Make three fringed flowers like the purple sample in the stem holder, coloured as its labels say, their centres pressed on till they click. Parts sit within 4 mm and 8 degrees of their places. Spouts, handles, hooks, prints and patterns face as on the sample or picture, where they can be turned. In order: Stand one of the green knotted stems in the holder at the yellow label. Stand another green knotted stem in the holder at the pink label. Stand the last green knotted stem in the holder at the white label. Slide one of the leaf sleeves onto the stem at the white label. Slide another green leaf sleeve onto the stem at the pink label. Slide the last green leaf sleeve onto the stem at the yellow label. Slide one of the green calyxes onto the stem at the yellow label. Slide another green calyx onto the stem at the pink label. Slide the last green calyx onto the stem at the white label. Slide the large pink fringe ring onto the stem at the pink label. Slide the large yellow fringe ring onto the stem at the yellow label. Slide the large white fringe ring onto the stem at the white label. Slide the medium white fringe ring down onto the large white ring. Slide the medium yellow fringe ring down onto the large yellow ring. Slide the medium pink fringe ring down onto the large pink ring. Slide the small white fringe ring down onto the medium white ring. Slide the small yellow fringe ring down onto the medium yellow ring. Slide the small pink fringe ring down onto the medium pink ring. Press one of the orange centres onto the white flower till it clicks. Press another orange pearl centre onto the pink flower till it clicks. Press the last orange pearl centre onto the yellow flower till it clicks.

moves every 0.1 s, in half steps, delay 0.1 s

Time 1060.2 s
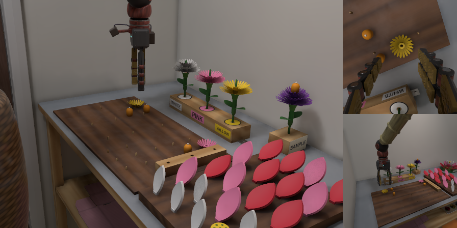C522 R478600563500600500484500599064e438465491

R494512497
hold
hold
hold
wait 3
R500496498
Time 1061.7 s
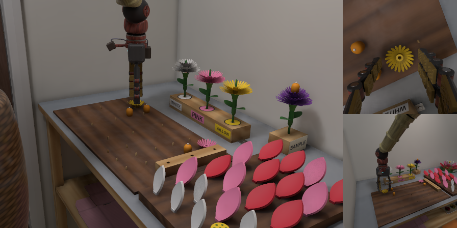C522 R476610564500600500488500599064e438471493

R500508496
hold
R498498496500500500500
hold
R500498498500500500479
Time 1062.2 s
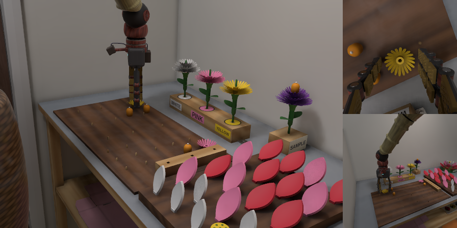C522 R476613564500600500488500599064e439473494

hold
R500496498
hold
hold
hold
hold
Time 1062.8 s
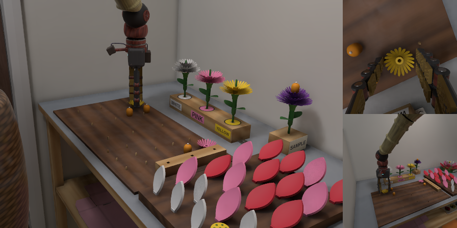C522 R476613564500600500488500599052e439473494

hold
hold
hold
hold
hold
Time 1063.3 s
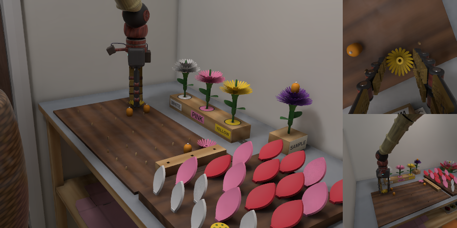C522 R476613564500600500488500599046e439473494

R500484496
R503466494
R514440485
R527422473500498500500
R545418454
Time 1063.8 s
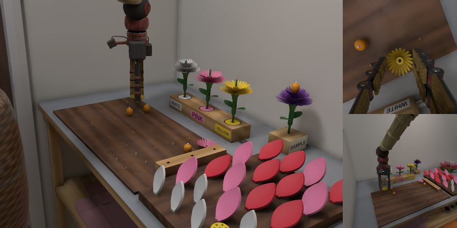C522 R478605562500600500488500599045e438469492

R558426443500496500500
R567440434500496502500
R571446433498494502500
R573452431498494500500
R575454429500494500500
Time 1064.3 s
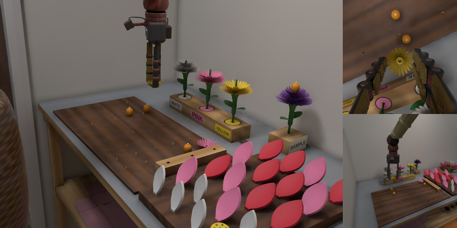C522 R494589547500600501484499599045e444456480

R576460425500494500500
R578460427
R578462427498496500500
R577464429498494500500
R579466429498494500500
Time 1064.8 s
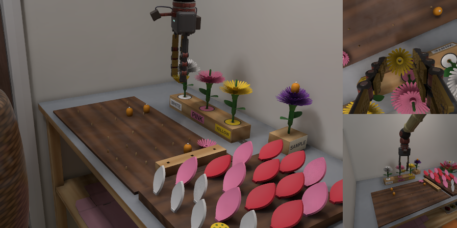C522 R514579529499600501479499598045e452450468

R579466431500494498500
R577464435500496498500
R570466445
R552472463498498500500
R534480481
